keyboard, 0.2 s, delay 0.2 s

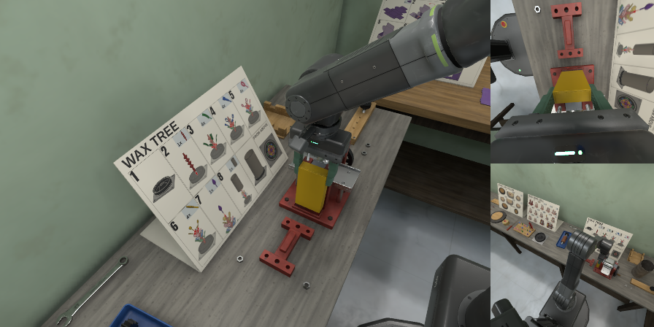R 128 485 465, 0 100 0, -84 0 54, 64. Camera 626, -3 69 72, 100 5 0

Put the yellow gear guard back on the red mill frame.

> d1 f3 s1 i1 j1 x11
